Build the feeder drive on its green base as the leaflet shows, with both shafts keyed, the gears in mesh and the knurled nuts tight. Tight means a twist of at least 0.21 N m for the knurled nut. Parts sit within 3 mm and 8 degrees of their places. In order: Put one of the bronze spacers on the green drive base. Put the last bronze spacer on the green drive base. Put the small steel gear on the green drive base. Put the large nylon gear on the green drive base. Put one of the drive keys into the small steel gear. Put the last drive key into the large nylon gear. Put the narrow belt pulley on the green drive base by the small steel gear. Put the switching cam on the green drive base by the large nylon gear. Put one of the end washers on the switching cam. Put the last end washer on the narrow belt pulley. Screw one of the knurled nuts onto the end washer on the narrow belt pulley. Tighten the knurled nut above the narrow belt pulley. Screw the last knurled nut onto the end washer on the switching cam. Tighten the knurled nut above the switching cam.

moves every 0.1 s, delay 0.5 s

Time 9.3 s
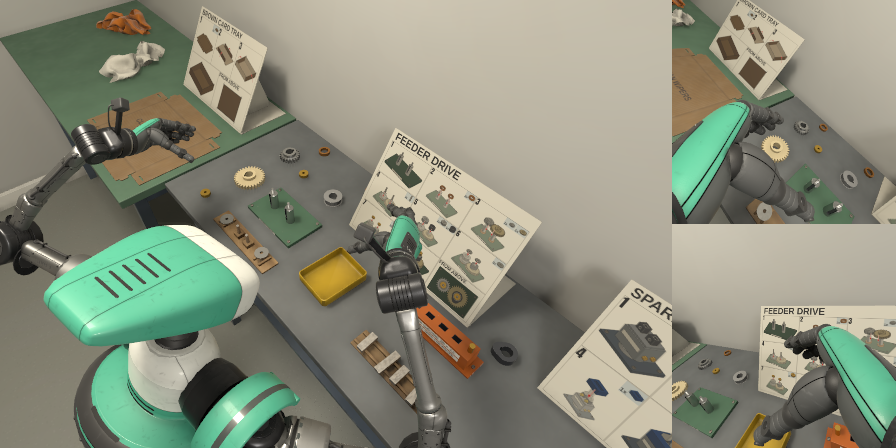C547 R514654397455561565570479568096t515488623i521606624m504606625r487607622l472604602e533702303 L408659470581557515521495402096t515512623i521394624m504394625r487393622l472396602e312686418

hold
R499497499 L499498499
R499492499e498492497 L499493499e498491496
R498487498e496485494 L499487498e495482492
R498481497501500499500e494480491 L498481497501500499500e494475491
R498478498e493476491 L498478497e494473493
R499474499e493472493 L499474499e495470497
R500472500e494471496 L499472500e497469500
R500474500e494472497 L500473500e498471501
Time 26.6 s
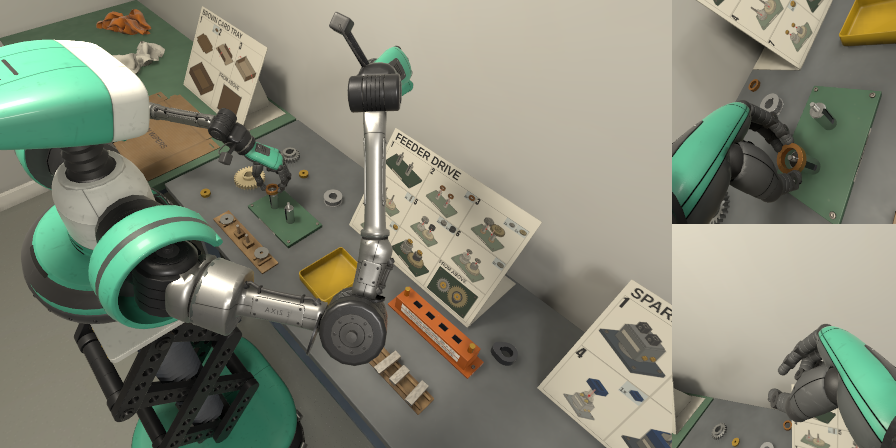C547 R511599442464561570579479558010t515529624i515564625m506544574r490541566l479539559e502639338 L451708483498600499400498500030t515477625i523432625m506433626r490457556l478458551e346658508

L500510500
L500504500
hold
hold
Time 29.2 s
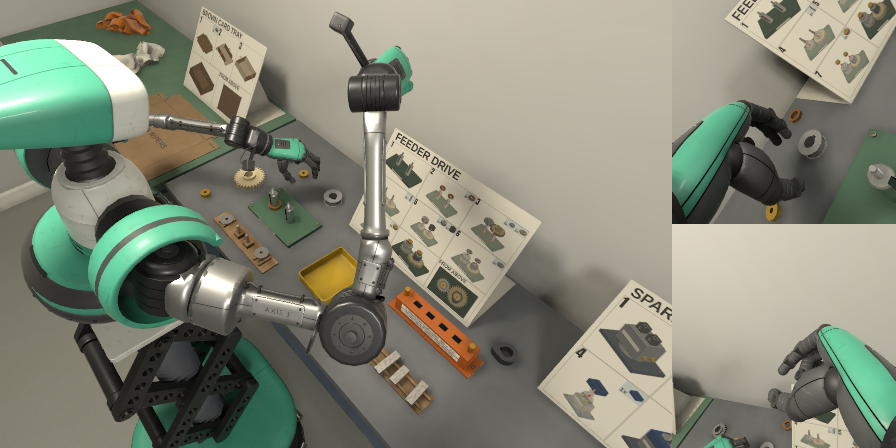C547 R511599442464561570579479558010t515529624i515564625m506544574r490541566l479539559e502639337 L476703488529595511405530490048t515485625i524421626m506422626r490460566l479460559e357667505

L545509510493494515500
L536513508495495512500
L528516507497496509500
L516518504498497505500
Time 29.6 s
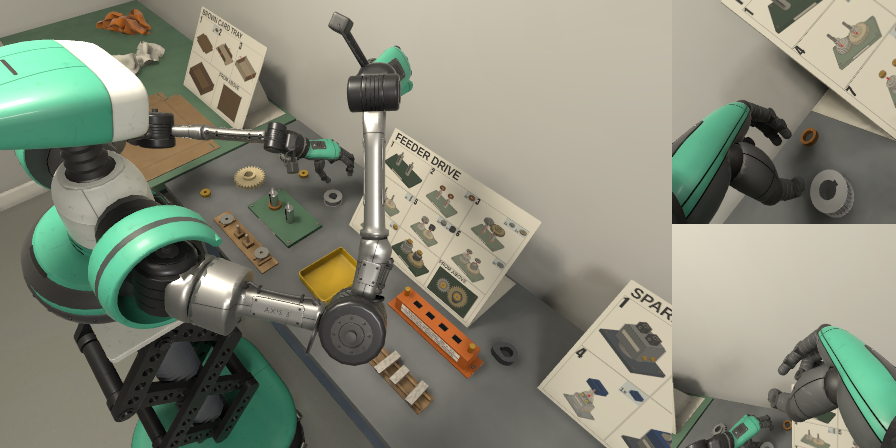C547 R510599442464561570579479558010t515529624i515564625m506544574r490541566l479539559e502639338 L500707494527596511407529478048t515485625i524421626m506422626r490460566l478461560e380671500

L506517501
L501512501
L500504501501500500500
hold
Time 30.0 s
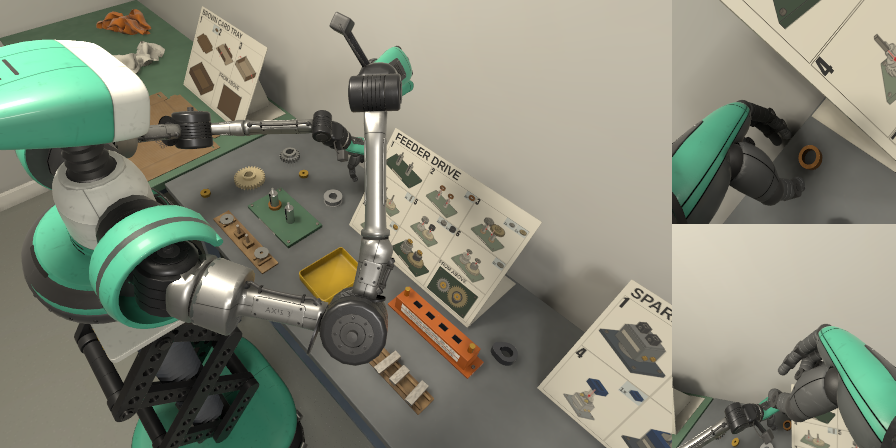C547 R511599442464561570579479558010t515529624i515564625m506544574r490541566l479539559e502639338 L518712498505600502405506468048t515485625i524421626m506422626r490460566l478461560e407663488

L500500500
L500502499
L498506499
L497510498
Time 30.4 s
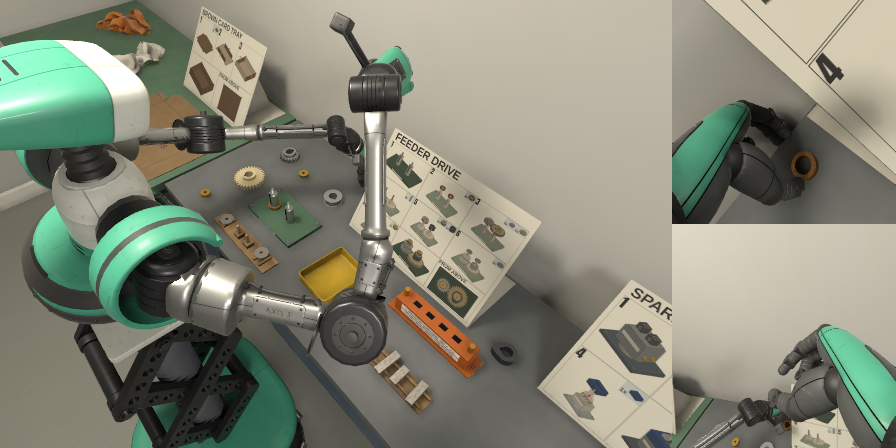C547 R511599442464561570579479558010t515529624i515564625m506544574r490541566l479539559e502639338 L522718498501600500406500466048t515485625i524421626m506422626r490460566l478461560e415660480

L497513499
L499514499
L500513500
L500510499
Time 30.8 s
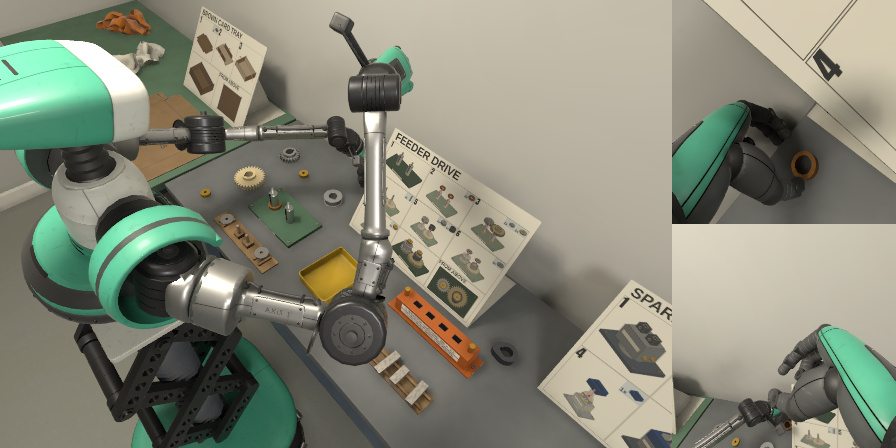C547 R511599442464561570579479558010t515529624i515564625m506544574r490541566l479539559e502639338 L522719499500600500406500466048t515485625i524421626m506422626r490460566l478461560e416660480

L500506499
hold
hold
hold
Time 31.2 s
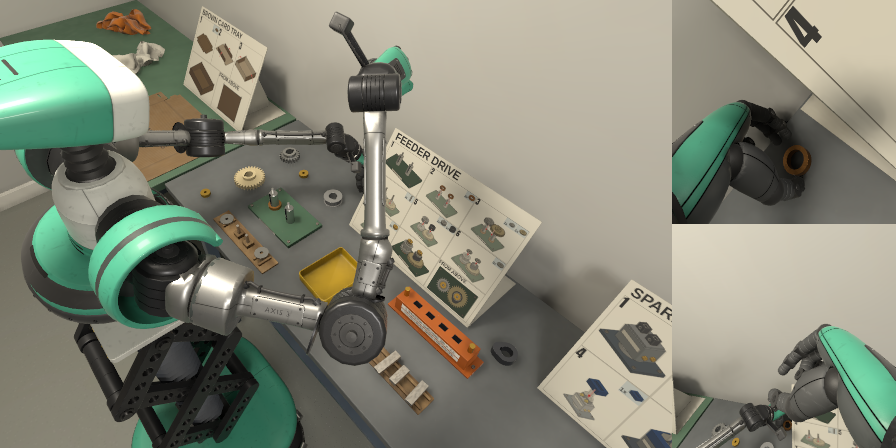C547 R511599442464561570579479558010t515529624i515564625m506544574r490541566l479539559e502639338 L521724498500600500406500466048t515485625i524421626m506422626r490460566l478461560e415662479

L499502501t500496500i500504500m501504500
Lt500495500i500506500m501506500
Lt500494500m500506500
L500503501i500506500m500506500
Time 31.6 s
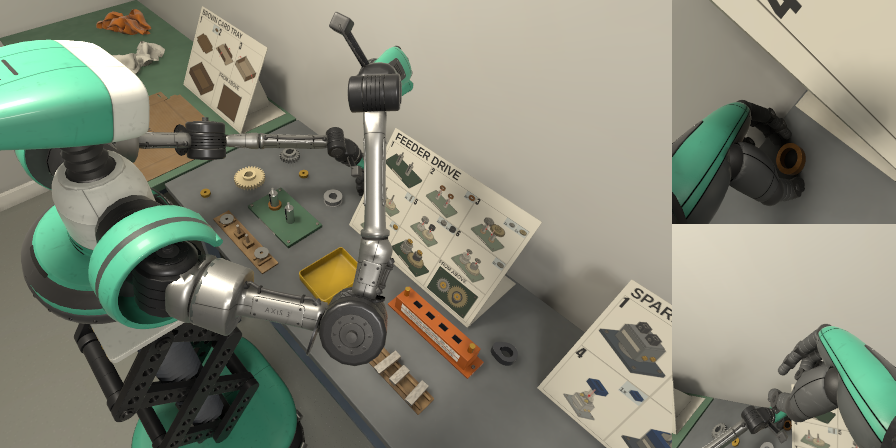C547 R510599442464561570579479558010t515529624i515564625m506544574r490541566l479539559e502639338 L521727498500600500406500466048t515485625i524421626m506422626r490460566l478461560e416663477

Lt500494500i500506500m500506500
L500503501500500500500i500506500m500506500
Lt500493499i500506499m500506499
Lt500492499i500506499m500507499
Li500503500m500503499
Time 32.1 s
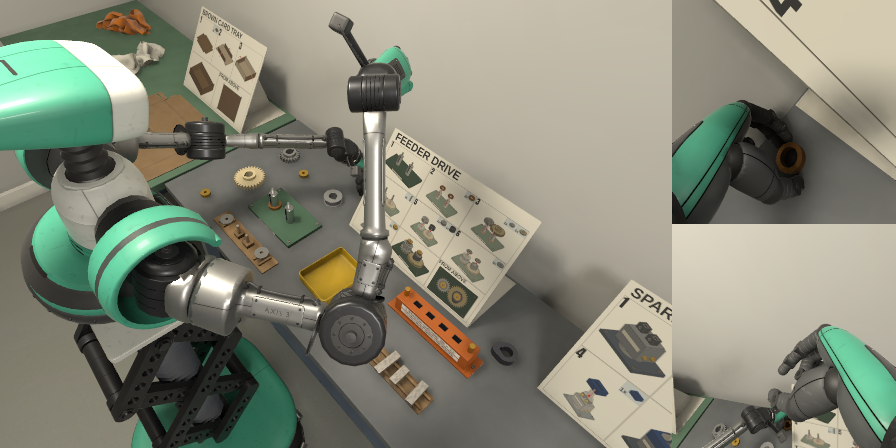C547 R510599442464561571579479558010t515529624i515564625m506544574r490541566l479539559e502639338 L521727498500600500406500466041t515483625i524427626m507427626r490460566l478461560e416663477

Lt501480496i499507498m499507497r500499498l501499498
Lt502470492i498511496m499511495r500500497
Lt503467490i498513495m499513494r500500497l501500497
L500501500i498514495m500514494r500500497l500500497
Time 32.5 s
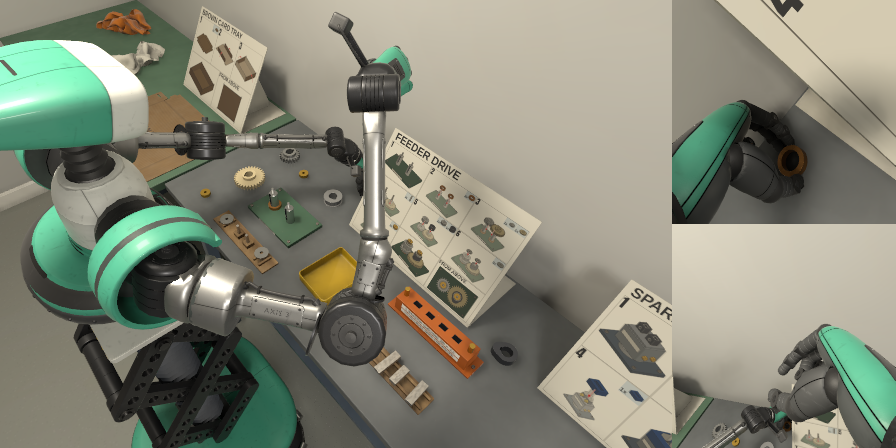C547 R510599442464561571579479558010t515529624i515564625m506544574r490541566l479539559e502639338 L521727498500600500406500466033t515482625i524433626m506434626r490460566l478461560e416663477

L500499500r500500497
L500492500r500500497l500500498
L499483500r500500497l501499498
L493473496500500500500
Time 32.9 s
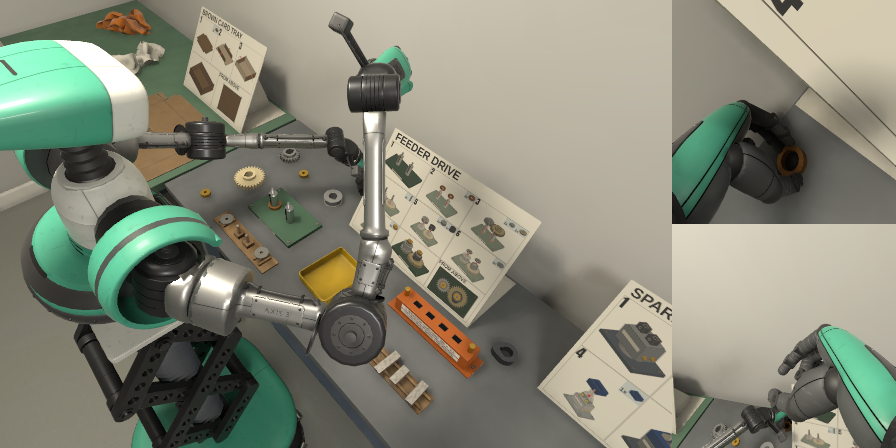C547 R510599442464561571579479558010t515529624i515564625m506544574r490541566l479539559e502639338 L521727498500600500406500466029t515480625i524435625m506436625r490460564l479460558e416663477

L483469491r500499498l500499498e478500526
L469475484e466506532
L457484479
L450490475r500499498l500499498
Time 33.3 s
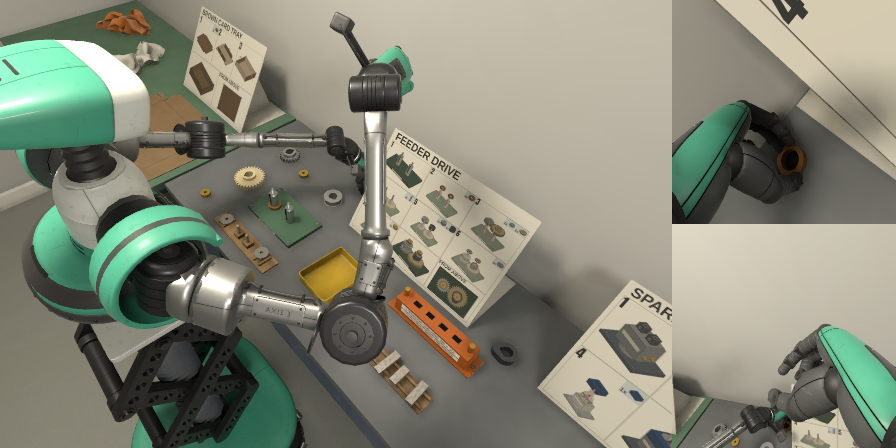C547 R511599442464561570579480558010t515529624i515564625m506544574r490541566l479539559e502639338 L521725498500600500406500466029t515479624i524435625m506435625r490460560l479460555e415663478

L449490474
L449490473
L450489473r499498499e464503515
L450489473e466500513
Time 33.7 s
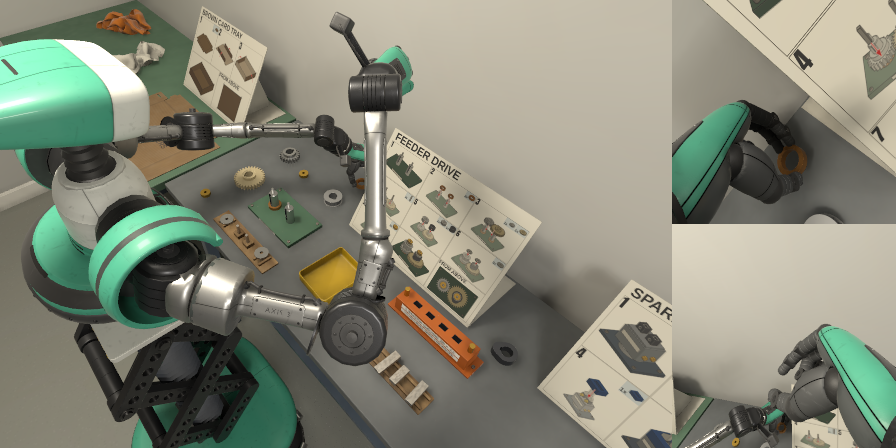C547 R511599442464561571579479558010t515529624i515564625m506544574r490541566l479539559e502639337 L512714493501600501406501466029t515479624i524435625m506435625r490459558l479459552e406664488

L450490474e467499511
L453491476
L458492478
L468493484
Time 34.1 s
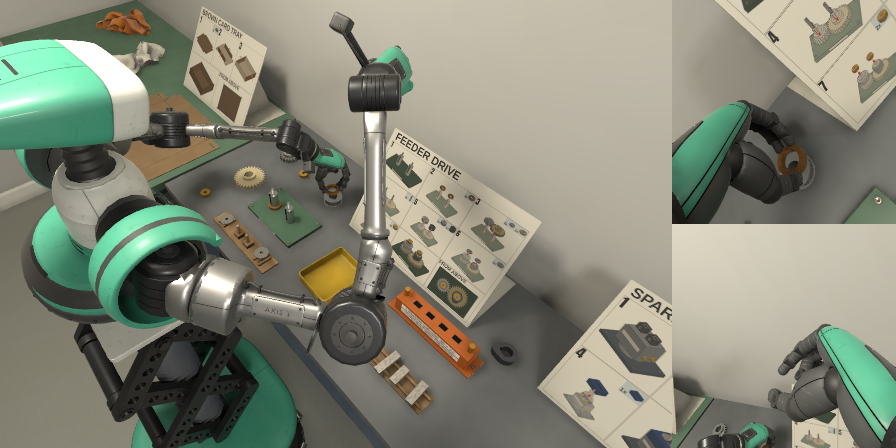C547 R511599442464561570579479558010t515529624i515564625m506544574r490541566l479539559e502639338 L491709482501600501406502465029t515479624i524435625m506435625r490458556l478458551e388669498

L479495489
L489497494
hold
hold
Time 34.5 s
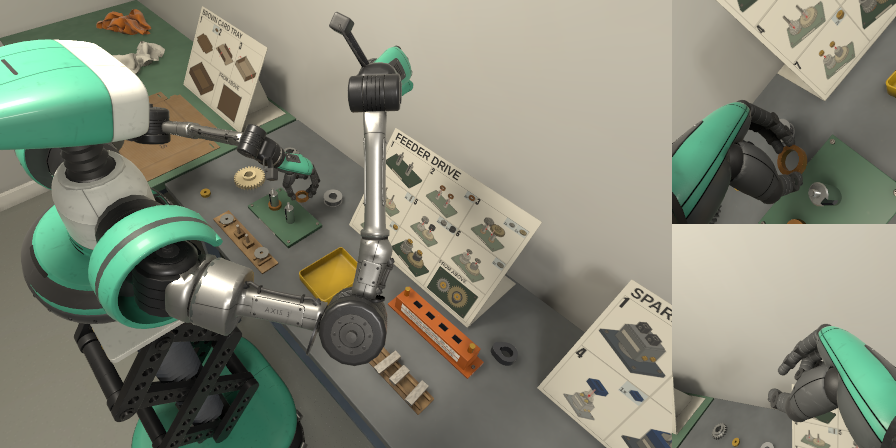C547 R510599442464561570579479558010t515529624i515564625m506544574r490541566l479539559e502639337 L471705472501600501406502465029t515479624i524435625m506435625r490457555l478458551e373669502

hold
L502508500500500501500
L503515500
L503517500
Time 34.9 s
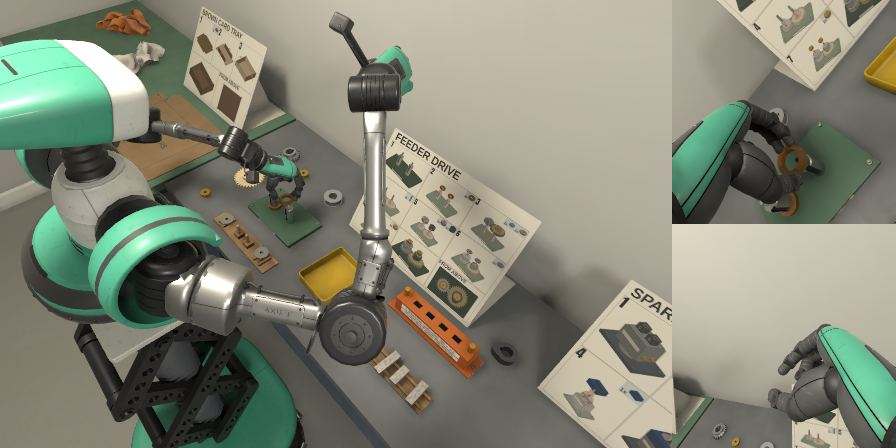C547 R511599442464561570579479558010t515529624i515564625m506544574r490541566l479539559e502639337 L463703468501600500406501466029t515479624i524435625m506435625r490457555l478458551e367669503

L501515500
L500516500
L499519500
L500523500
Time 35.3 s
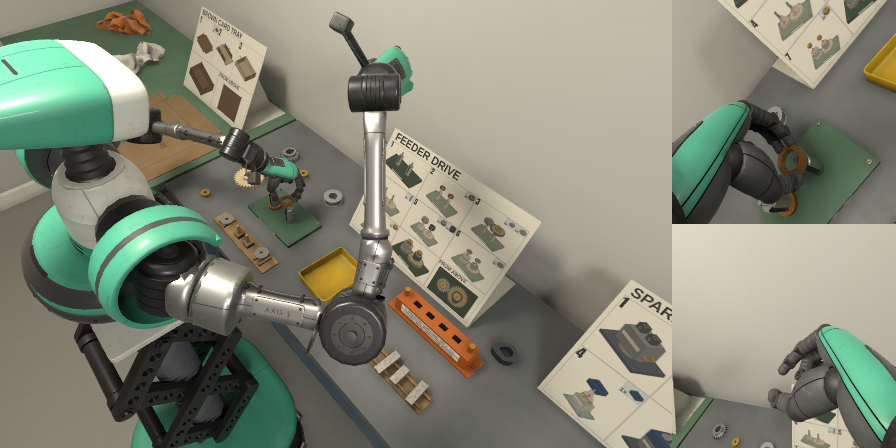C547 R510599442464561570579479558010t515529624i515564625m506544574r490541566l479539559e502639338 L463705468500600500406500466029t515479624i524435625m506435625r490457555l478458551e367669503

L500526500
L500521500
L499514500
L499506500e499498501
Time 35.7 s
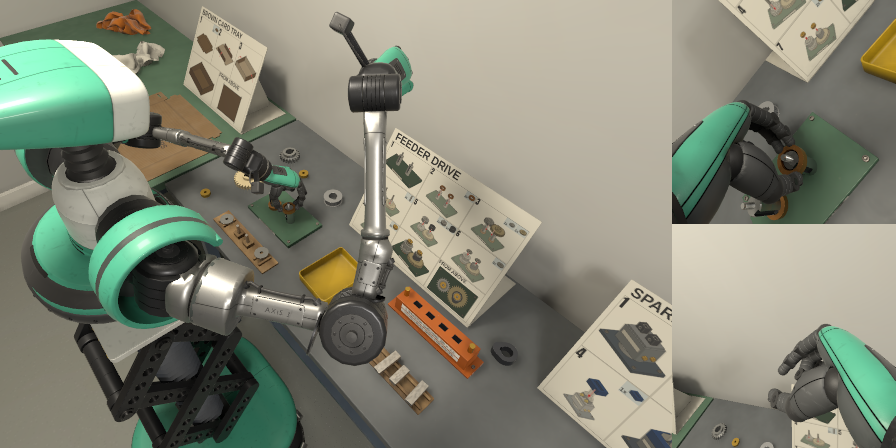C547 R511599442464561570579479558010t515529624i515564625m506544574r490541566l479539559e502639338 L464713468500600500406500466029t515479624i524435625m506435625r490457555l478458551e367672502

Le500497502
hold
L500500500499500500500
hold
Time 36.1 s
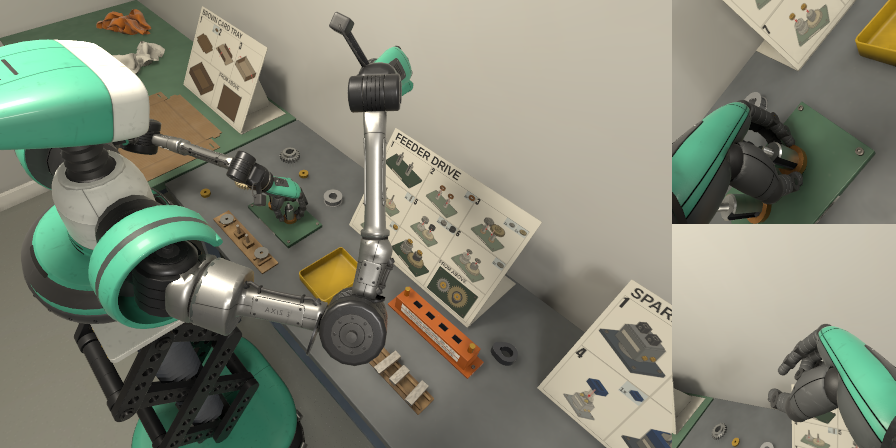C547 R511599442464561570579479558010t515529624i515564625m506544574r490541566l479539559e502639338 L464722468499600500406500466029t515479624i524435625m506435625r490457555l478458551e365675500

hold
L500499500t503476494i498511497m499511496
Lt501492499i499504499m500504499
Lt500501500i500499500m500499500
